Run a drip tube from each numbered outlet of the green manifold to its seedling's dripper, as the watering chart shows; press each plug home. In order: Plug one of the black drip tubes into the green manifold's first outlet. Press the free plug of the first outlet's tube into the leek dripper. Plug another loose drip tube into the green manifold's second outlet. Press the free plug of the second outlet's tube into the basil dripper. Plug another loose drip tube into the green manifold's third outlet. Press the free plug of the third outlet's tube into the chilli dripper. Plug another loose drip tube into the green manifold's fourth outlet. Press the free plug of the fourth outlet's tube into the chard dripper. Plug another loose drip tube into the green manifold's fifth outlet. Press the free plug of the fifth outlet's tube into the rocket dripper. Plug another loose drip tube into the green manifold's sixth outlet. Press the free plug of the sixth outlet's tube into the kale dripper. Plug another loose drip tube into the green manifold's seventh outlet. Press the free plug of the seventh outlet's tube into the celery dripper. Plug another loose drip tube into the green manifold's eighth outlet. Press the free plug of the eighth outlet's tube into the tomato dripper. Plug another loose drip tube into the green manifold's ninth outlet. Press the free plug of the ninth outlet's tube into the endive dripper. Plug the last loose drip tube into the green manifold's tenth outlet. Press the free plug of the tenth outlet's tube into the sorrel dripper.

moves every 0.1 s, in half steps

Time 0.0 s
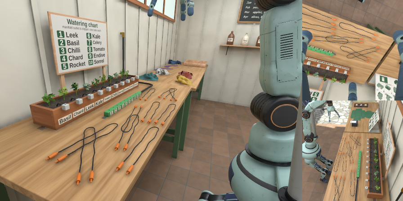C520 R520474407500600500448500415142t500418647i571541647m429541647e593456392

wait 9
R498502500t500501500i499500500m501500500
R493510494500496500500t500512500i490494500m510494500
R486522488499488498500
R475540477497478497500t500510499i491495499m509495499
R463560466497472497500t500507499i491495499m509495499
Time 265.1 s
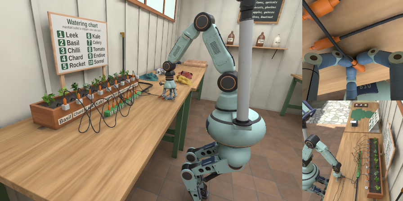C520 R543601541511599491596492527006t500492630i514508631m491503629e579468516

R497474503500500506500t500505497i489494494m507499496
R490448508503502513500t500504498i491495495m506500498
R480426515504502517500
R464412526503502521500
R454406536502502525500m506499497
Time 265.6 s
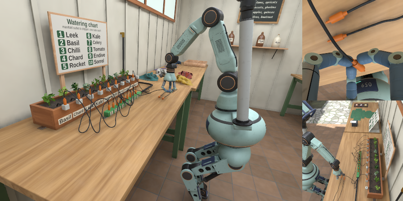C520 R538585545498600494597504525006t500492631i514508632m491503630e589462510

R458398537499502527500i490494494
R469392533495500530500
R477392533490498532500t500505497i489493493m508498496
R477396542485496535500t500506496i488493492m509498495
R459416556482492537500t500507495i487492491m510497494
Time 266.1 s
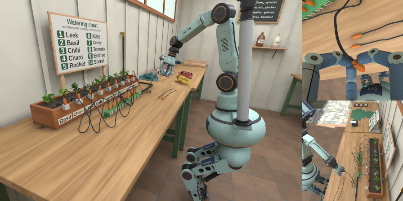C520 R528556555469594487591533525006t500492631i514508632m491502630e600457505

R437438569484488539500
R422458579483484541500t500507495
R419472585485480544500
R416482586490478549500
R416490586493478554500
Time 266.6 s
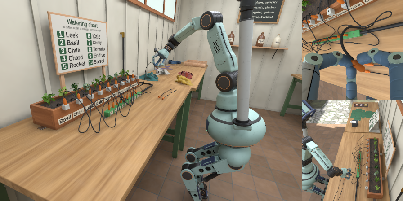C520 R508543575440574468567568531006t500493631i514508632m491502629e589466525

R414500586493476558500
R415508584497476559500
R418518580503478561500
R424528572508480560500
R431542561509482556500
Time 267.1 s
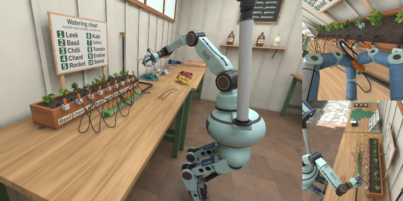C520 R485544596420536452515589542005t500493631i514508632m491502629e577494554

R440552551510486550500
R451560537508490541500
R465564522507492531500
R479556511503494519500
R486540505501498511500
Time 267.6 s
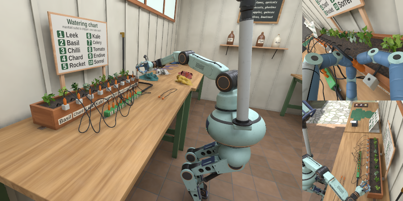C520 R474557604418514444481586548005t500493631i514508632m491502629e570526567

R494522500t500506497i488493493m508498496
Rt500504497i490494494m506499497
hold
Rt500505497
Rm507499497
